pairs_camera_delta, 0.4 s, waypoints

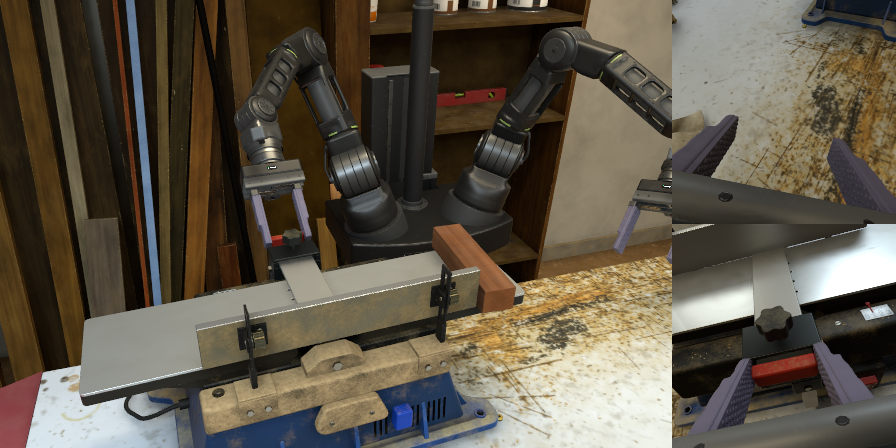R -86 22 1012, 27 88 -40, -95 16 -28, 60. L 588 51 1089, -48 86 -18, -57 -15 81, 91. Camera 730, -1 -88 -48

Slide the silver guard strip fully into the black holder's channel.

R: position x=+0 y=+1 z=+0 rotation rx=-0.1 ry=+0.0 rz=+0.1 grip=+14 | L: position x=+0 y=+1 z=+0 rotation rx=+0.1 ry=+0.0 rz=+0.1
